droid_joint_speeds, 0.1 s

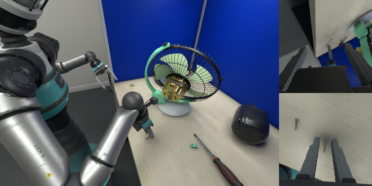R joints 22 43 -28 122 -135 97 24, 391 -179 27, 30 10 -95, 33 -94 0, 24. L joints -34 40 33 131 -81 73 -86, 273 199 98, 39 -75 -53, 89 17 42, 80. Torso joints 158. Camera 256 -515 507, 22 78 -58, 95 -30 -3

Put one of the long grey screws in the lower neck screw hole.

[-0.07, 0.03, 0.01, -0.06, -0.03, -0.11, -0.05, 0.70, 0.00, 0.00, -0.01, 0.02, -0.02, -0.01, 0.02, 0.00, 0.000]
